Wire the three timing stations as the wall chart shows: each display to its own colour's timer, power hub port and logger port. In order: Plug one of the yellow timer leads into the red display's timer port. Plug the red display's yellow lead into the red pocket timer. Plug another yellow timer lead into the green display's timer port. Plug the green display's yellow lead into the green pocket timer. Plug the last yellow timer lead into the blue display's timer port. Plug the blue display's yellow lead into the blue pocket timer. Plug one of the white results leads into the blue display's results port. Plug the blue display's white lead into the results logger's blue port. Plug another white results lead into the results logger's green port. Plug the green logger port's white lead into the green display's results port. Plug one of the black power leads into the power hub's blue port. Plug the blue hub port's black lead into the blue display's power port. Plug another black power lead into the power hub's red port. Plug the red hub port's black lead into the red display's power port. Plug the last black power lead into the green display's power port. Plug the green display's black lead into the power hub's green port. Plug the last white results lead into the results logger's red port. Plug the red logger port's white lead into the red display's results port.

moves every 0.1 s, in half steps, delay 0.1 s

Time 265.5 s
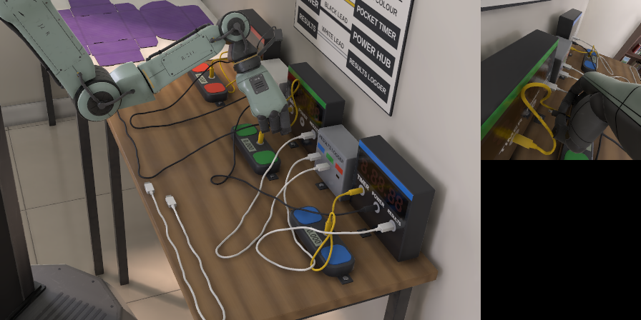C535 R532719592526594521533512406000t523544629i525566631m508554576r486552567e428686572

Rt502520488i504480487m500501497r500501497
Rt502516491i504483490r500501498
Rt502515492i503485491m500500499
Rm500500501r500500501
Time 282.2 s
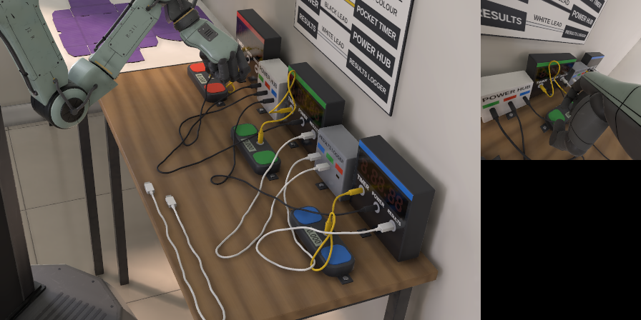C535 R498696610517597516583495444013t522534628i523579630m508552589r487549580e407693567

R468494409502464507500
R470510414501468503500
R473520419501472503500
R474526426502476501500
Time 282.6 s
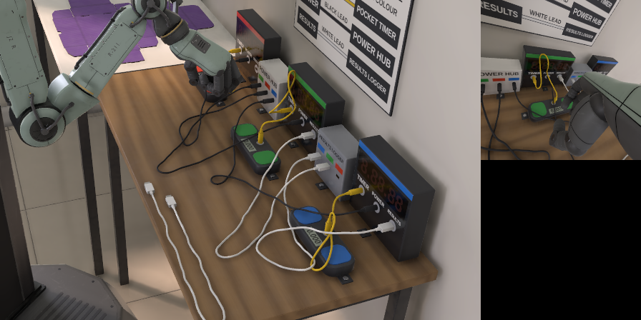C535 R491696590507597521595500469013t522534628i523579630m508552589r487549580e395696555

R477532430503478499500
R477532431501480498500
R478530434500482500500
R479530437502482501500
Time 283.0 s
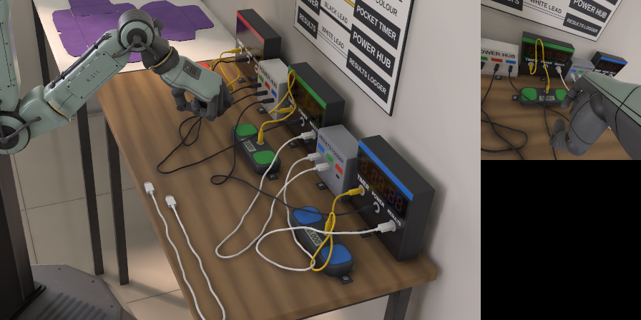C535 R485702574503597524599500486013t522534628i523579630m508552589r487549580e381695553

R479530437503482499500
R479530437501482498500
R479528437500482500500
R479530437502480501500
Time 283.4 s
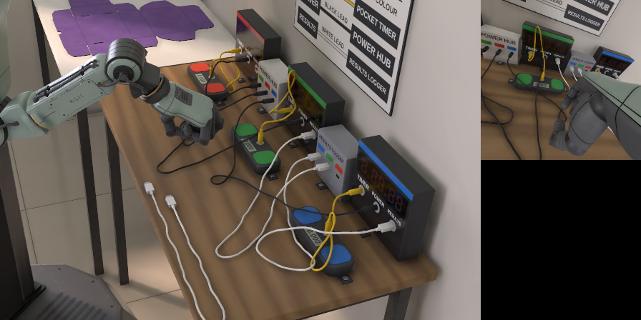C535 R480709560500597526600500500013t522534628i523579630m508552589r487549580e376695557

R480530435502480501500
R479532430502480501500
R477532430501478503500
R474536422501476503500
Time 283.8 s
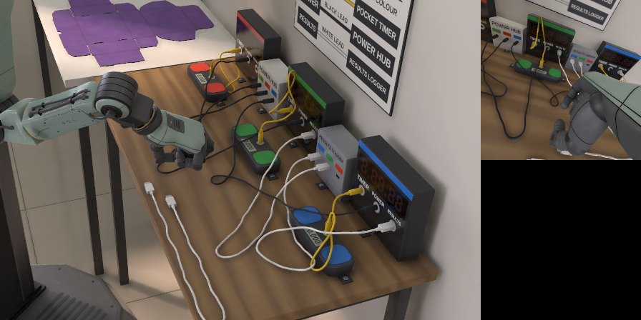C535 R475716545496596528599499516013t522534628i523579630m508552589r487549580e381695559

R473538417501474503500
R478530432501480503500
R487520455499486502500
R493510478
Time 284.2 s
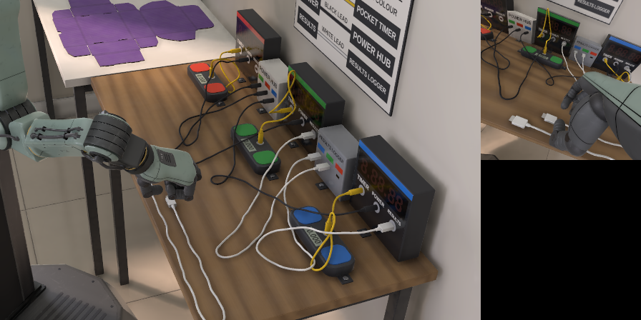C535 R470723530491595529595499532013t522534628i523579630m508552589r487549580e388696554

hold
hold
hold
R507512511
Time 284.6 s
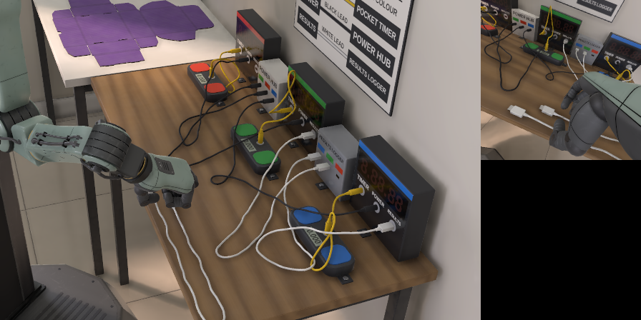C535 R469724528490596528594500534013t522534628i523579630m508552589r487549580e389696554

R511524523
R510532529500498500500
R511538528
R508536518
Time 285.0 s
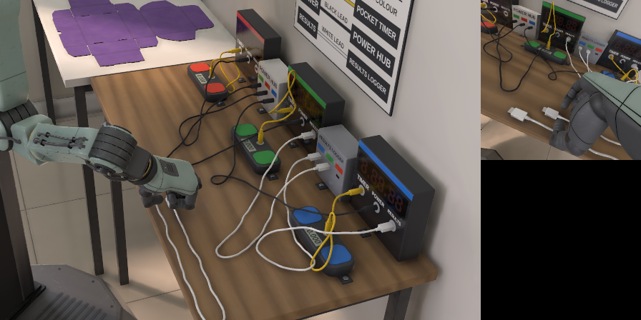C535 R472729533489595528594500535013t522534628i523579630m508552589r487549580e387696556

R504528506
R500514500
R500508500t500501501i500499501
Rt500504501i500496501
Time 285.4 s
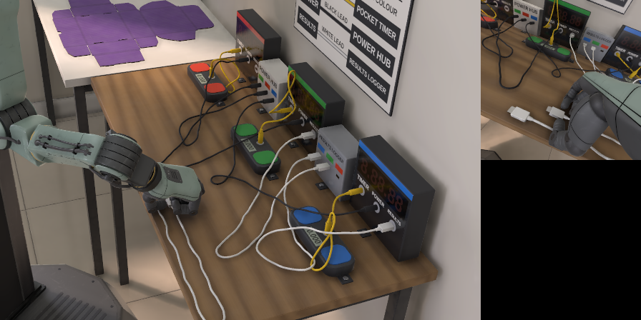C535 R472733534490596528594500535012t523534628i523579630m508552589r487549580e386696556

hold
R499508502500500500500i500496501
Ri500495500
hold
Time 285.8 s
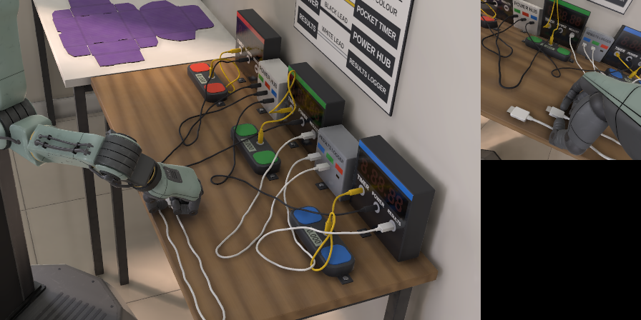C535 R472733534490596527594500535008t523536628i524574630m508552589r487549580e386696556

Rt499503500i500495500
Ri500496501
Rt499499500i500500501
Rt500503499i501496498m500500499r500500498
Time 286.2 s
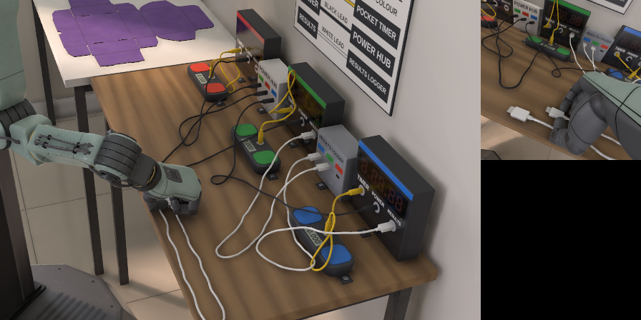C535 R472733534490596527594500535005t523538628i524570631m508552589r487549580e386696556

Rt500508497i501493496m500500496r500500496
Rt500511497i501491496
Rm500500496r500500497
R500498500i502491496m500500496r500500497
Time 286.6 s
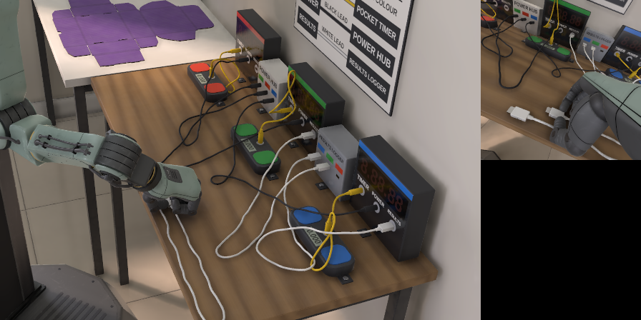C535 R472733534490596527594500535004t523538627i524570630m508553585r487549576e386696556

R500490500i502490496m500500496r500500497
R500482500t501510496m500500496r500500497
R500476500t501507497i501492496m500500496r500501497
R500484500t500504498i500495497r500501497
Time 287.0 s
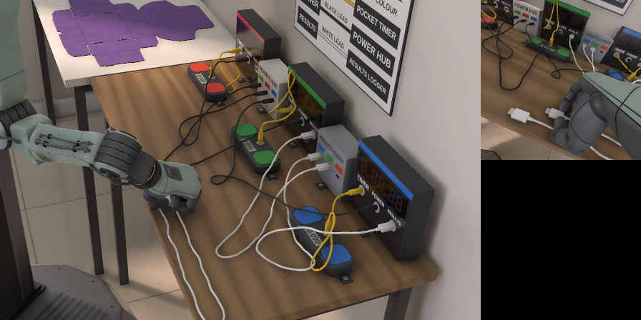C535 R472731534490596527594500535003t522539628i525570631m508553580r487549572e386696556

R500494500m500500497r500501497
Rm500501497r500501497
hold
R500498500
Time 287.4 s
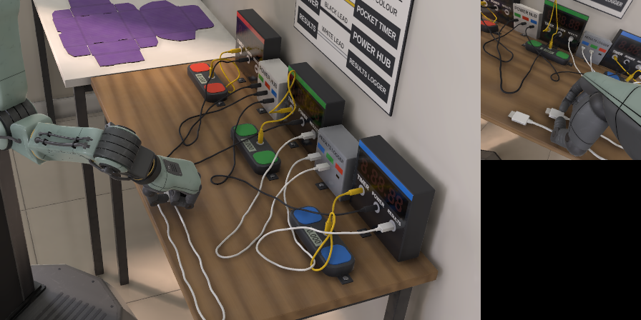C535 R472729534490596527594500535004t522539628i524570631m508553576r487551568e386696556

R502482501500502500500t501505498i501494497r500501499
R508466501500506500500
R529466502499518502500
R552472504499534502500
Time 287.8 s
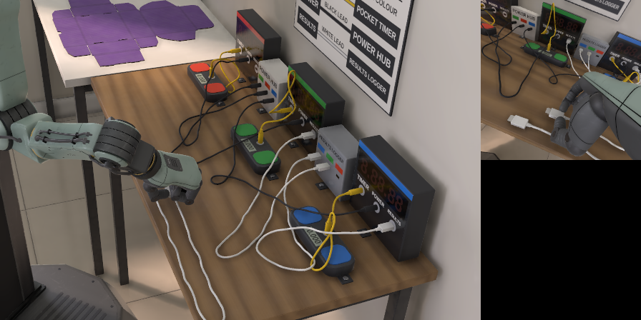C535 R474724535491596528595500531004t523539628i524570631m508554576r486552567e387696555

R573478504500548500500t500507498i501493497
R586482504501558498500t501509497i502492496
R588484505501560498500t501510496i502490495
R585486506500558500500t501511495i502489494
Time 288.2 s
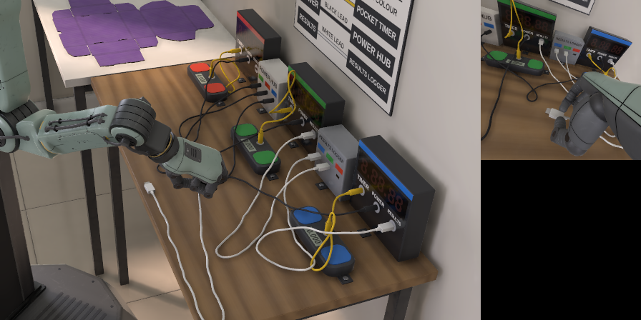C535 R491720536500595530600502493004t522539628i525570631m508554576r486552567e390696553

R585486506500558500500t501512495i502488493
R587484507499558497500
R586484509499556497500
R586484509499558497500
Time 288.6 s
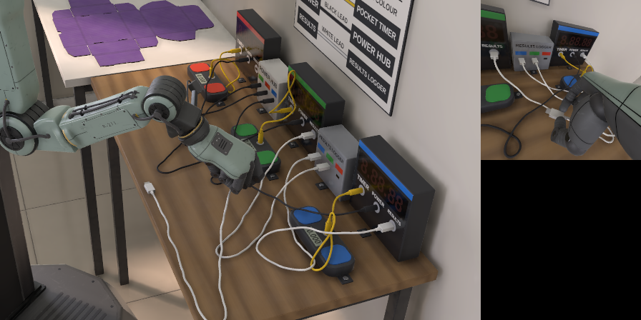C535 R511716537512595527587503452003t522539628i524570631m508554576r486552567e400695551

R589484508498560499500
R593484509498560499500
R595484510498562499500
R586500509499554497500
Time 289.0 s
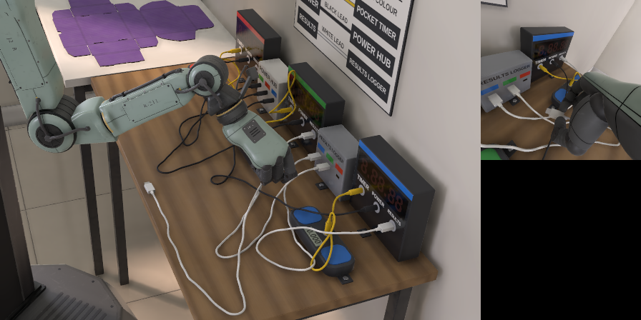C535 R531713539523595519557502418003t522539628i524570631m508554576r486552567e421691553

R573522510499542497500
R548538507500526500500
R526540505
R510528502
